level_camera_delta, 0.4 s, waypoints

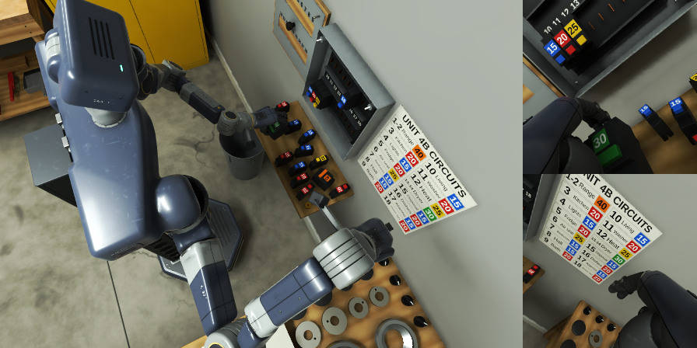R 229 651 119, 0 100 0, 90 0 44, 96, tips 15 -12 123, 24 105 124, 6 106 125, -10 40 66, -21 39 60. L 90 1005 628, 39 90 19, -81 43 -39, 68, tips 15 -5 125, 23 -88 126, 6 -88 125, -10 -43 56, -22 -42 51. Base. Camera 1989, 3 92 39, 100 -3 0

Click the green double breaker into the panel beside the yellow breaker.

R500500500t500500500i499500500m500500500r500500500l500500500 L533440478522502452486t507435474i498536493m500533490r500500500l500500500 B500500500
